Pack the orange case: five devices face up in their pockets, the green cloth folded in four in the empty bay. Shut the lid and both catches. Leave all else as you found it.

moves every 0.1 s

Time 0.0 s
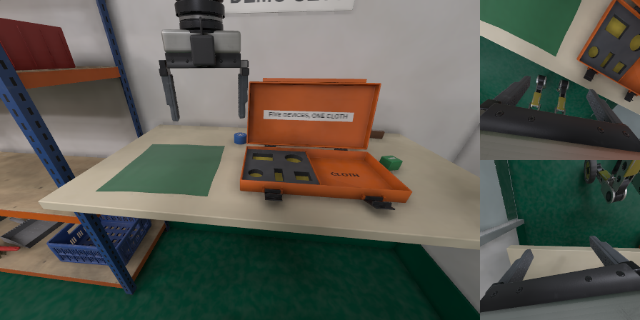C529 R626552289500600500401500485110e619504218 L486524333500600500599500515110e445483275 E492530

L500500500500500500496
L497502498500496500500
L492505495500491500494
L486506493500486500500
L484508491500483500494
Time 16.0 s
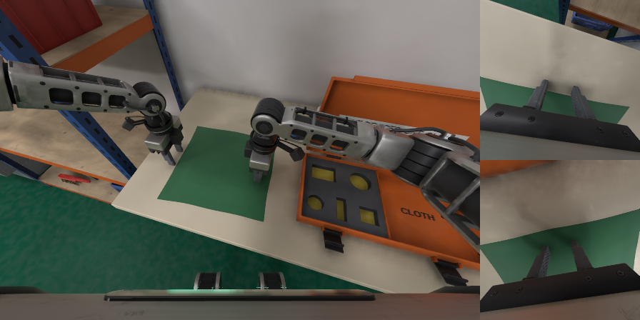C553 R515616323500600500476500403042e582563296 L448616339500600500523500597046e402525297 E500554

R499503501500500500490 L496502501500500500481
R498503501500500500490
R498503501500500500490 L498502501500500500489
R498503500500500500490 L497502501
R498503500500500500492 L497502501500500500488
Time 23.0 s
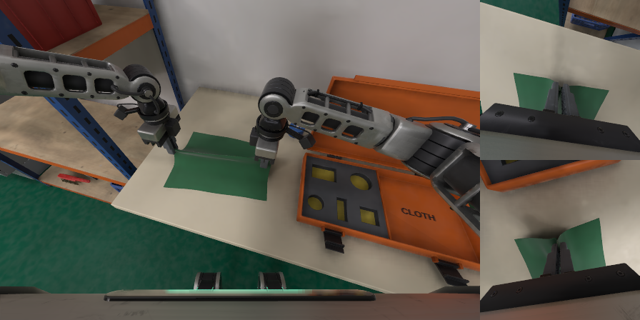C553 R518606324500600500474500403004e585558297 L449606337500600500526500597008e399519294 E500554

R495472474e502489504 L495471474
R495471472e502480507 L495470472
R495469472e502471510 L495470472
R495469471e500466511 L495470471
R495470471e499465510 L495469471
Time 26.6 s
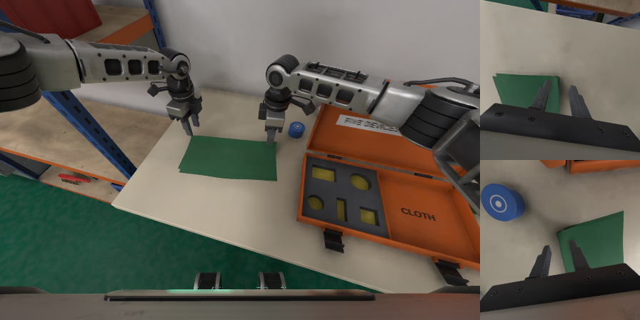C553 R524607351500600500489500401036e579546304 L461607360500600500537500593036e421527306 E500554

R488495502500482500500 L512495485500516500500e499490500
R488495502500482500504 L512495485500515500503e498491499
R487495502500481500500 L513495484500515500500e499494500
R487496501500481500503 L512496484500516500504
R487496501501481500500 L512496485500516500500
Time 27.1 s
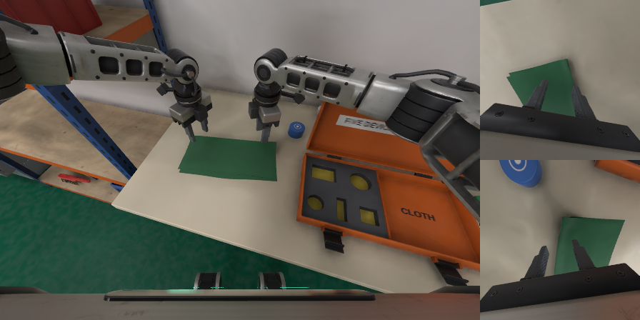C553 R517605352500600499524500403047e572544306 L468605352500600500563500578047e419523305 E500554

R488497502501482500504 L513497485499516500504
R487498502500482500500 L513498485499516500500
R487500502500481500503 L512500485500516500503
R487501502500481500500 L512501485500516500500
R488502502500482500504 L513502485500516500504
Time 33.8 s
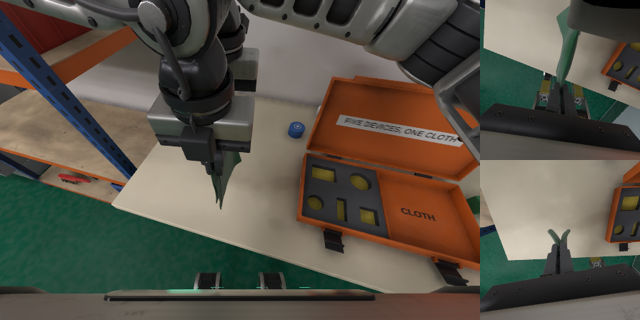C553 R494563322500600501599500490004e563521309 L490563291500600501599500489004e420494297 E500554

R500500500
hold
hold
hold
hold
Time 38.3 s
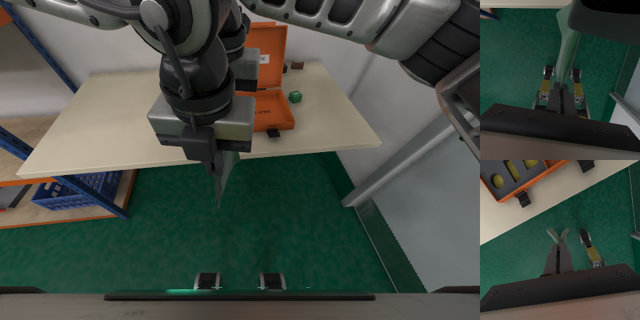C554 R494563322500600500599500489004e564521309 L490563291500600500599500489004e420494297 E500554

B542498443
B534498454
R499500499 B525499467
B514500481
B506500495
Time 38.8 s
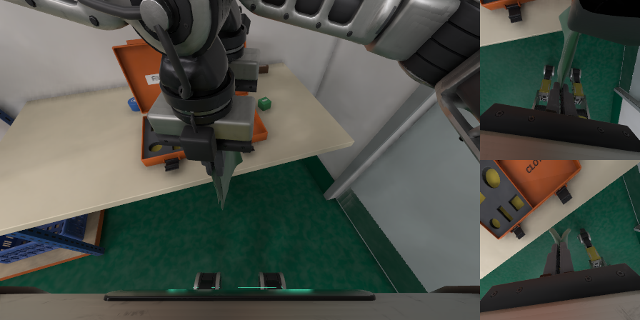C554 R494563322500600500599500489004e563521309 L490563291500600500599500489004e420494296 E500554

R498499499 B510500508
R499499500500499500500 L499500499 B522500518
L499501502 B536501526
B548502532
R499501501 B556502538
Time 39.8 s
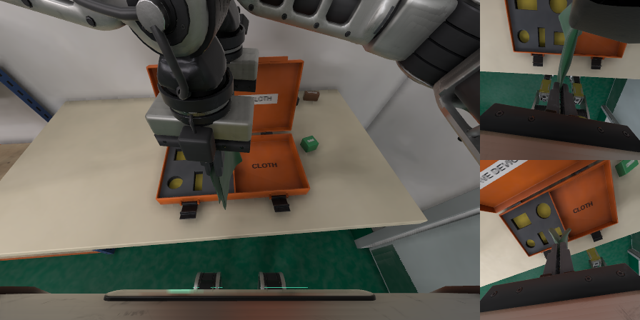C554 R493563322500600500599500490004e563521309 L490563291500600500599500490004e419494296 E500554

B544501532
B533501524
B521500515
R501499499
hold
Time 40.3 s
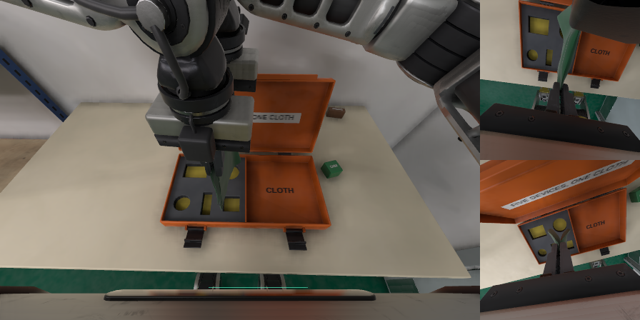C554 R494563322500600499599500490004e563521309 L490563291500600500599500490004e420494296 E500554

L501499498
hold
hold
hold
hold
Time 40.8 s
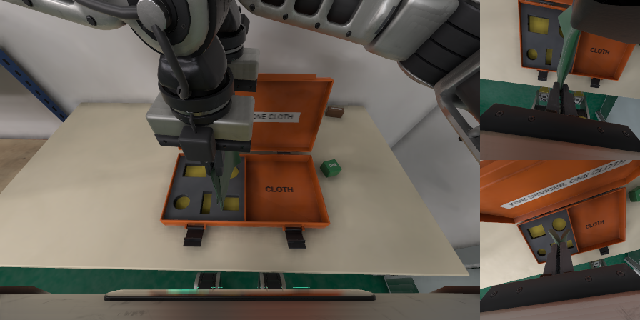C553 R494563322500600500599500490004e563521309 L490563291500600500599500490004e420494297 E500554

R500500500 L500500500
hold
hold
hold
hold
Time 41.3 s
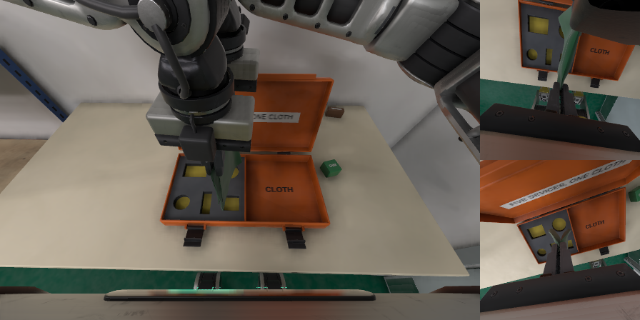C553 R494563322500600500599500490004e563521309 L490563291500600500599500490004e420494297 E500554

hold
hold
hold
hold
hold
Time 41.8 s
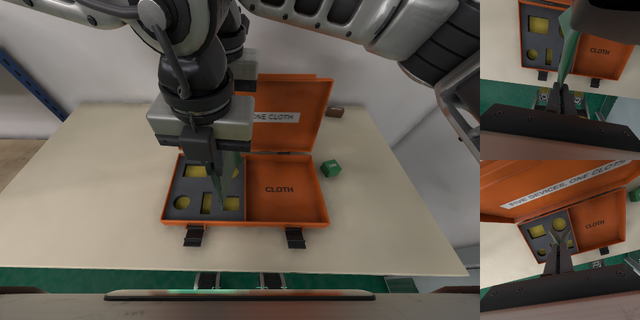C553 R494563322500600500599500490004e563521309 L490563291500600500599500490004e420494297 E500554

R501502502504499500500 L502502502504499500500
R502503504508497499500 L505503504507498499500
R503504506511496499500 L508504505510496499500
R503505507512496499500 L508505506513496499500
R503505507513496499500 L508505507513496499500
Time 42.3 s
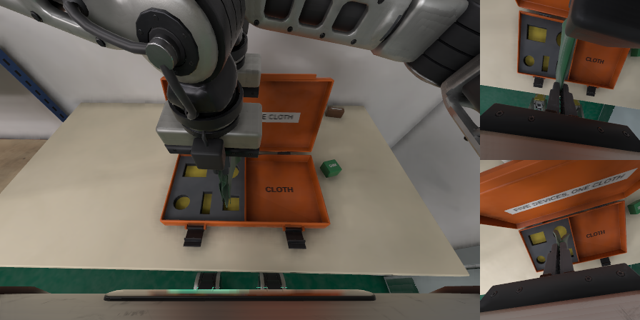C553 R495565324501599515600500495004e565521309 L493565293501599515600500495004e424491297 E500554

R505507507512496500500 L510506506512496499500
R515517504507497500500 L518516503
R528527501 L529527501502499500500
R534533501 L534533500e547513512
R535534500 L535534499
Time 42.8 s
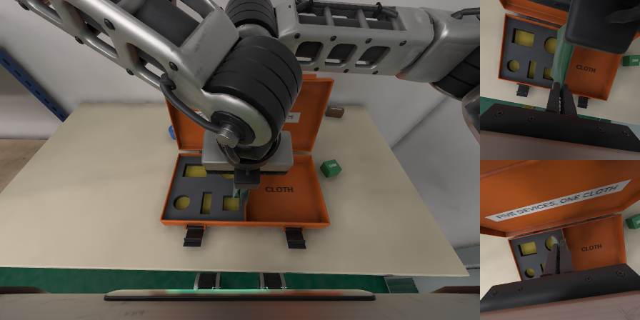C553 R505575326500597526600500499004e577526307 L504575295500597526600500499004e442492300 E500554

R534534499 L535534498
R534534499 L535534499
R534535500 L534535499
R534535500 L534535499
R533534500e528511481 L535535499e535534500
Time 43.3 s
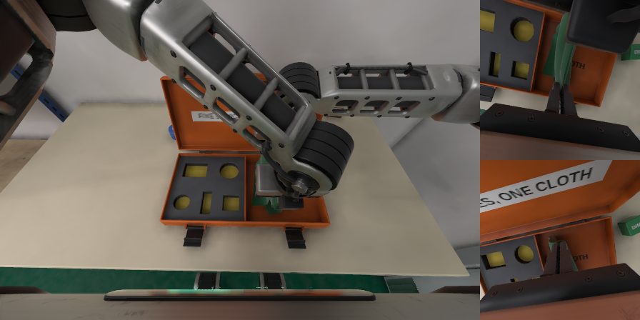C553 R524594326500597525600500499004e594535299 L523594295500597526600500499004e465505303 E500554

R533534500 L535534499e529548502
R533534500 L534534499e521557502
R532532499 L532532498
R527523499e512505487 L527524498e515545494
R520513500501500500511e513503487 L521514499500501500511e509535495
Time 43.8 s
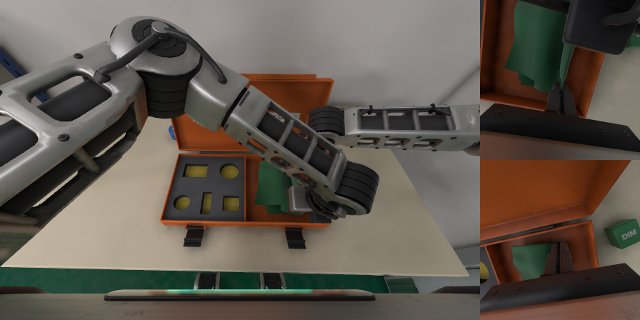C553 R540610325500597525600500499004e606540289 L539610294500597526600500499004e477530302 E500554

R512505501 L511506500e506517496
R506502500500500500515 L505501500501500500515e502507498
L502501500e498507500
R501498500 L502498501e499505500
R501487500 L502488500e494505502
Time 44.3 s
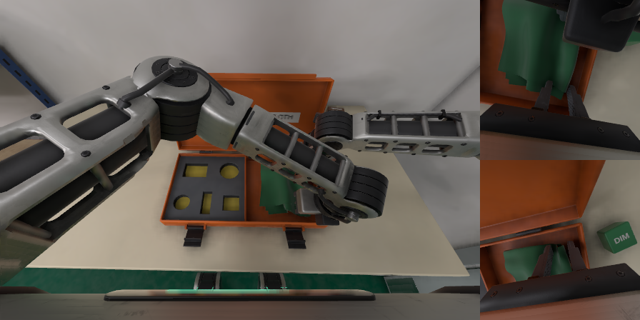C553 R544612325500597526600500499030e609540286 L544612294500597526600500498030e479536301 E500554

R501477500 L501478500e493502503
R500483500 L499483500
R500494500
hold
hold
hold
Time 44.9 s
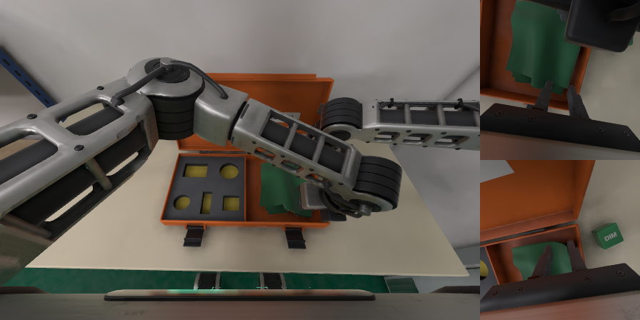C553 R545606325500597526600500499030e610538285 L544606294500597526600500498030e477536302 E500554

R510494495497497500505 L485494501499494500503
R521488491493494500514 L467487502498488499505
R530483488491492500500 L455482503498485499500
R534482489489490499518 L450480503497483500500
R537486497489489499500 L448479503497481500500
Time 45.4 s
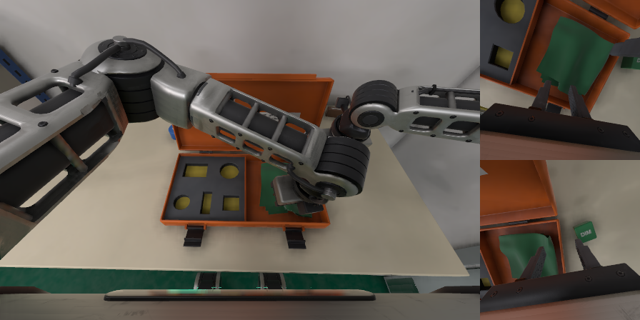C553 R556599321499599514599500511062e618533276 L526599295496597523598499519035e462532308 E500554

R535493506490489498512 L448480504497481500505
R527503511492490498500 L448480505497481500500
R518511512494492498500 L448480504497481499503
R509515508 L448480506497481499500
R502514503499499500500 L449480508497481499503
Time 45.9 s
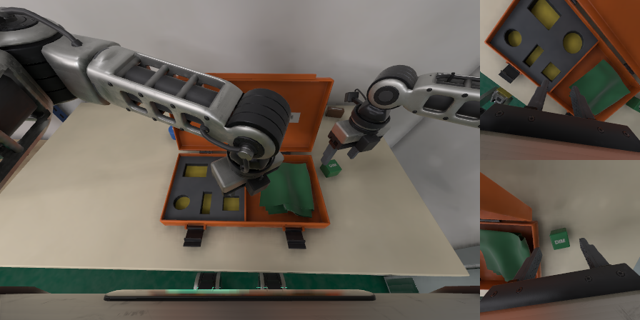C553 R569601325500600500597500526074e619532275 L498588298492598515585499552043e434527309 E500554

R500508500 L450480510497481499500
L451481513497482499503
L451483516497482499500
L453483519498481499504
L455484523498481498500
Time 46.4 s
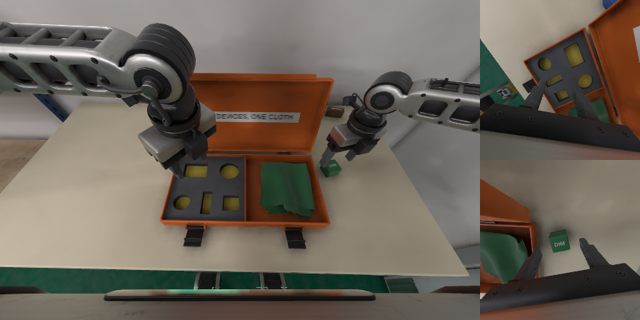C553 R569603325500600500597500526074e619533275 L474578304491599508565500576053e405523298 E500554

L456484527498482498503
L457486531498482498500
L460487535499483497503
L464489539499483497500
L467491542499484497504
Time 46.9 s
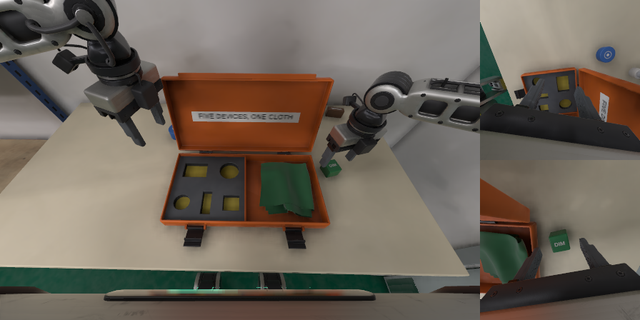C553 R569603325500600500597500526074e619533275 L450570323495600502533500594059e390522286 E500554

L470495545499484497500
L473499547500484496506
L479506547500484495500
L485514547500484494507
L494524544500484492500
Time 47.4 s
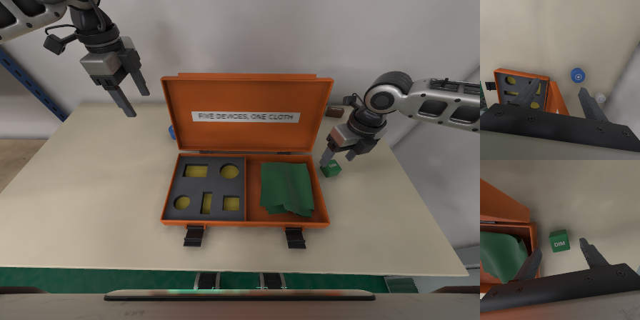C553 R569603325500600500597500526074e619533275 L436571348505600499503501600076e393524289 E500554

L503534539501484491507
L513542531502486491500
L520546524503488490505
L522546517503491491500
L521543511502494493500e510519504
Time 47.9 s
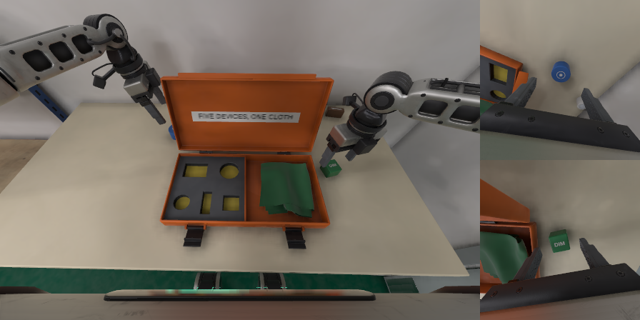C553 R569603325500600500597500526074e619533275 L442592363522598504479501598088e401536295 E500554

L515533506502497496500
L507522502
L502511500
L501504500500500500500
L501500500
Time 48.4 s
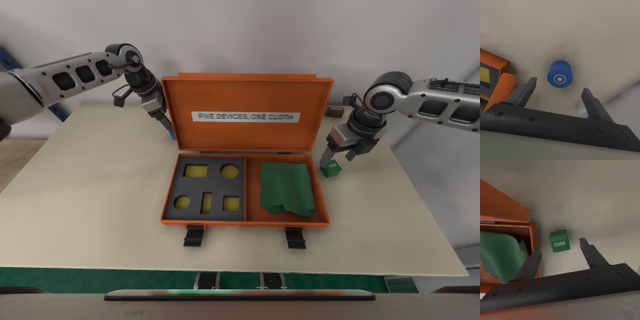C553 R569603325500600500597500526074e619533275 L446603365525597506476500597088e403540296 E500554

hold
hold
hold
R500510499500499500487
R499519498500499500478
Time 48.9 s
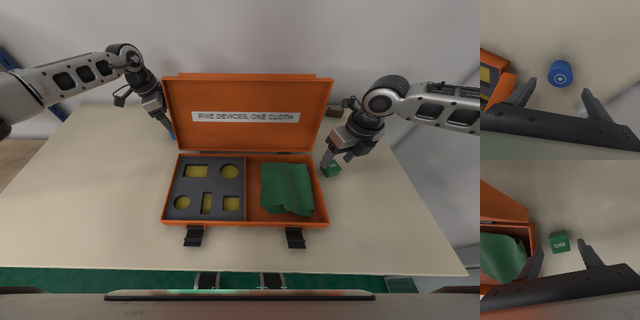C553 R569606325500600500596500527053e619534275 L446603365525597506476500597088e403540296 E500554

R500519498
R500514499
R500508500
hold
hold
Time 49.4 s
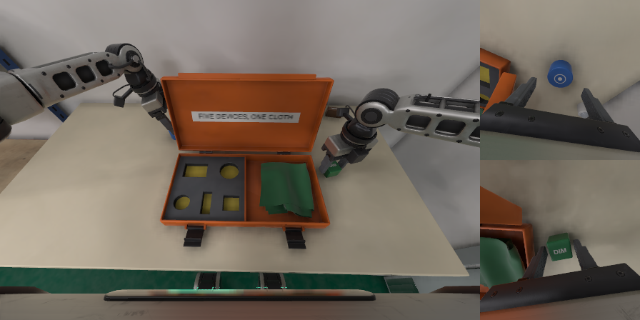C553 R569612324500600500596500527052e618536276 L446603365525597506476500597088e403540296 E500554

R500500500500500500476
hold
hold
hold
R500499500
R500493500
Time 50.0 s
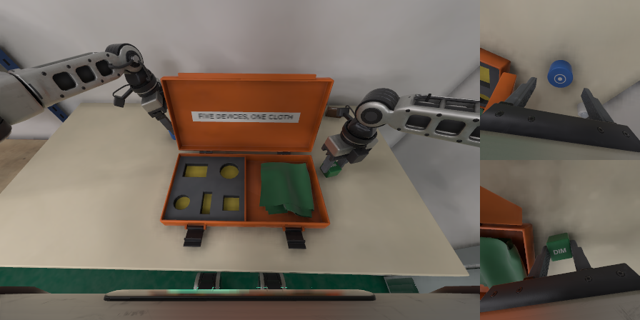C553 R569611324500600500596500527039e618536276 L446603365525597506476500597088e403540296 E500554

R500486500
R500482500
R500483501e501490500
R500490500e500492501
Re500499500
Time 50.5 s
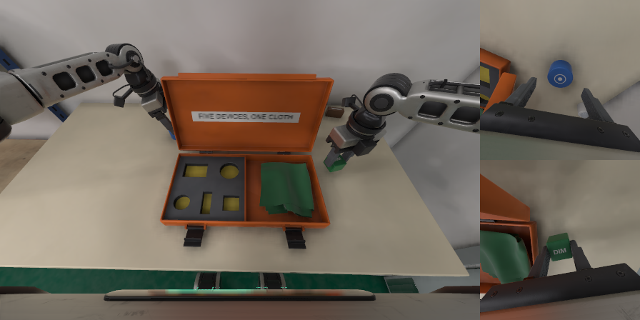C553 R569604325500600500596500527039e619532275 L446603365525597506476500597088e403540296 E500554

hold
hold
R494491496501503500500
R486483491502507500500
R474482484503510500500
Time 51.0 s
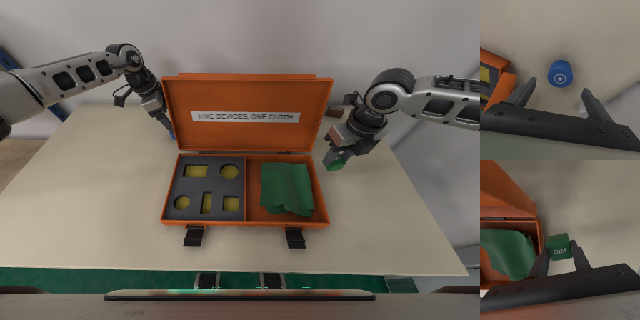C553 R565599322500600502598500520039e619532275 L446603365525597506476500597088e403540296 E500554

R465487477503512501500
R459490474503512501500
R457492475503509500500
R455494478501506500500e477499529
R454496480500504500500e471498533
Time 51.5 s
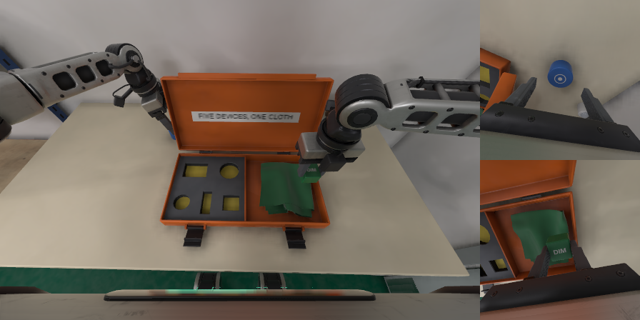C553 R542595309500600507600499503039e612532284 L446603365525597506476500597088e403540296 E500554

R452497483499503501500
R451498485499502501500
R451499487498502500500
R451500488498501500500
R451500488497501500500
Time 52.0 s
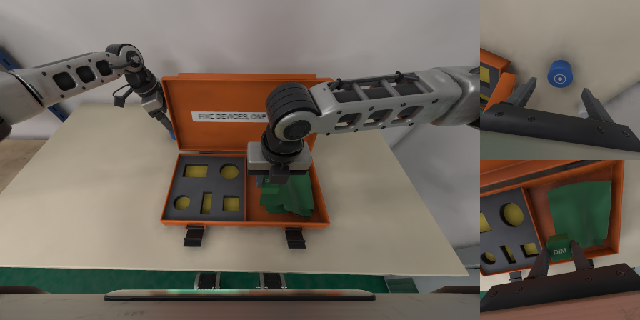C553 R518594302501600505600499500039e590534301 L446603365525597506476500597088e403540296 E500554

R451500489497501501500
R453503491498501501500
R458507492498501500500
R473513494
R488518497499500501500
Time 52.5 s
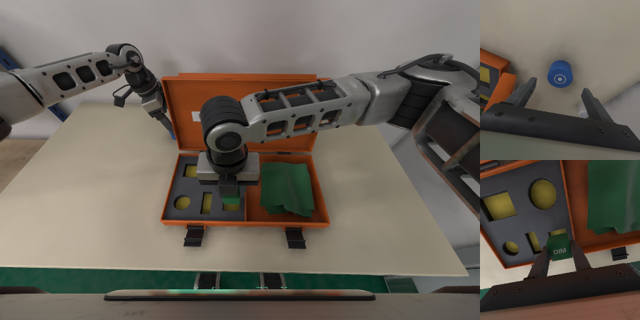C553 R495598297501600500600499498039e566538308 L446603365525597506476500597088e403540296 E500554

R497517500
R500514500
R500508500
hold
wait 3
R500501500
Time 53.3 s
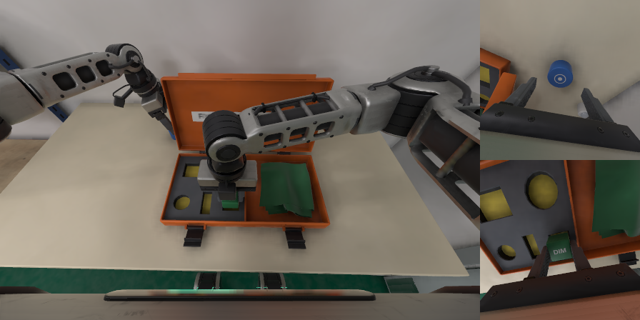C553 R495603297500600500600500498039e566542308 L446603365525597506476500597088e403540296 E500554

R501503500
R501504499
R500505499
R500505500e499500500
R500505500e499500500
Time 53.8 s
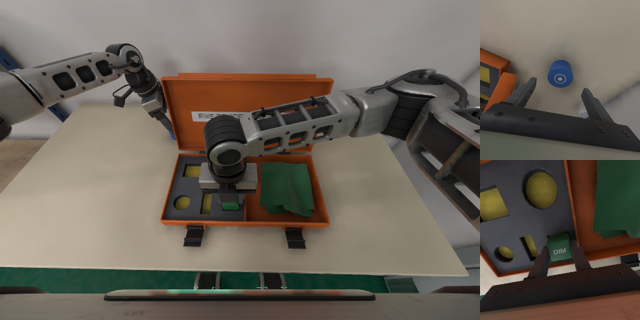C553 R495606297500600500600500498039e566543308 L446603365525597506476500597088e403540296 E500554

R500505500e499500500
R500506500
R500505500
R500505500
R500504500500500500510
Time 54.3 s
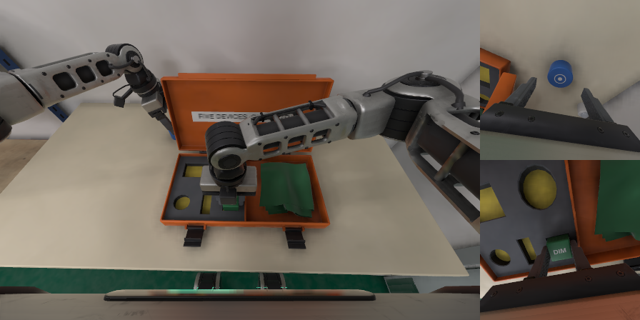C553 R495608297500600500600500498039e565544307 L446603365525597506476500597088e403540296 E500554

R500502500500500500506
hold
hold
hold
hold
R500486500 L499510499500500500487
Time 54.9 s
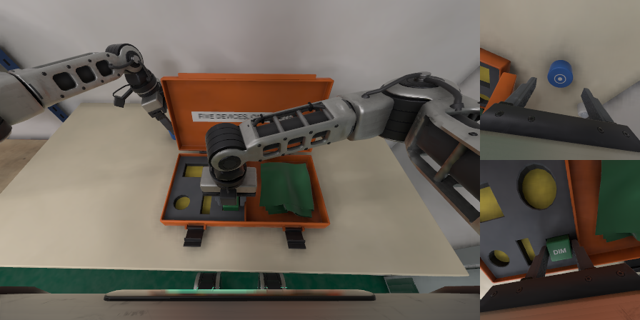C553 R495609297500600500600500498045e565544307 L446603365525597506476500597088e403540296 E500554

R502474501500500500503 L499519498500500500478
R514474506502500500500 L499520498
R529481511504501500503 L500514500500500500476
R542489515505501500500 L500508500
R548495518505501499504
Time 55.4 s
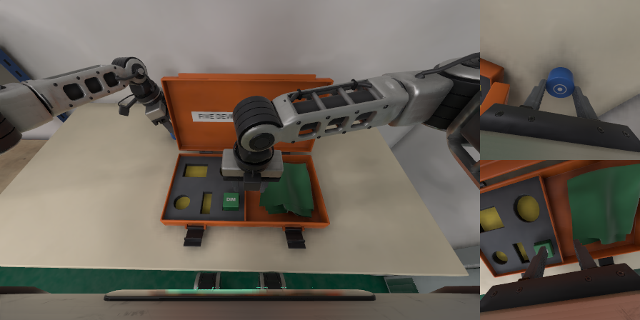C553 R509598302500600506600500497055e578537306 L445610365525597506476500597052e404543296 E500554

R550498519505501499500
R550498520506501500504
R550498521506501500500
R550497522506501499503 L500504499
R549496523506501499500 L500498499
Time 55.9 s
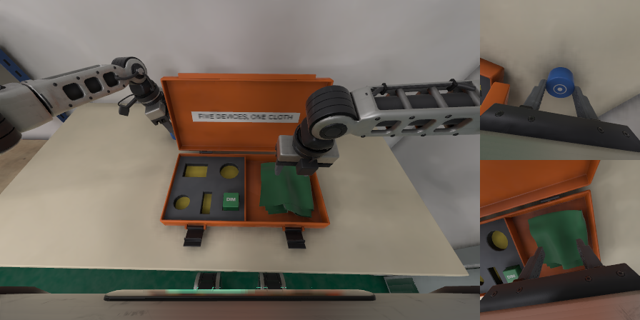C553 R536597313500599517600500495062e604533292 L445610365525597506476500597052e404543296 E500554

R548495524506500499504 L500490499
R548494525507500499500 L500483500
R548493527507501499504 L500483501
R546492529507501500500 L500489500
R544492531508501500504
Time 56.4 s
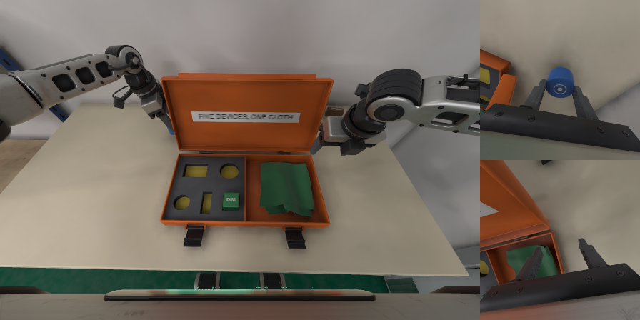C553 R562593328501596529600501495074e620530274 L445603364525597506476500597052e403540295 E500554

R541492535508501499500e510494483
R537494539507502499505
R532497543506503499500
R529500546506503499504
R525502548505503500500
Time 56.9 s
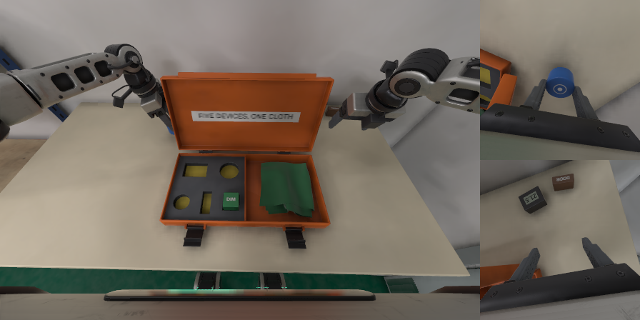C553 R580591350504591540600500491083e622529271 L445603364525597506476500597052e403540295 E500554

R522504550505503500504
R518506551505503499500
R516507551505504499504
R513508552504504499500e475505531
R511510551504504499503e470506533
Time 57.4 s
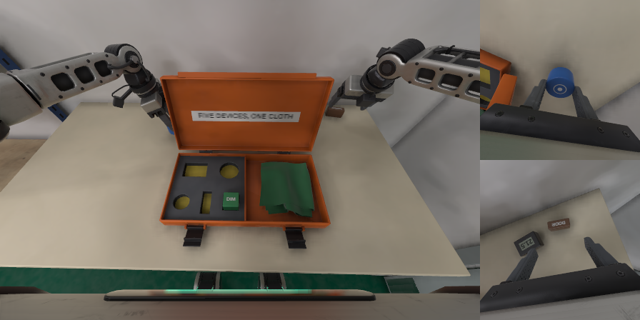C553 R590594378508588547599500484094e612531284 L445603364525597506476500597052e403540295 E500554

R509511548504504499500
R507515540503503500500
R503517524502502500500
R500516509
R499509502
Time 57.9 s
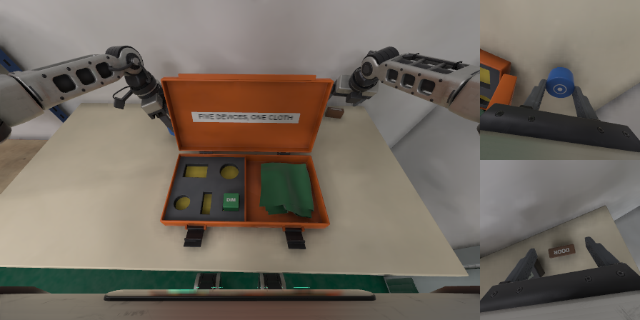C553 R593602392510587549598500480094e599538295 L445604364525597506476500597052e403540295 E500554

hold
hold
R499501500
L499498500500499500500
L493490495501498499500
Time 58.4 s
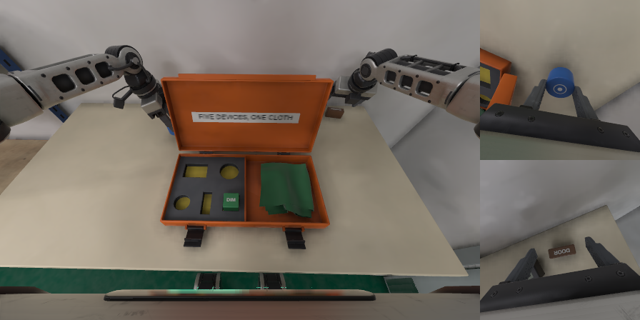C553 R593603392510586549598500480094e598539296 L445603364525597506475500597052e403540295 E500554

L486481489501496497500
L477477479501493495500
L474479470502491493500
L482482461502491493500
L495485456501492495500
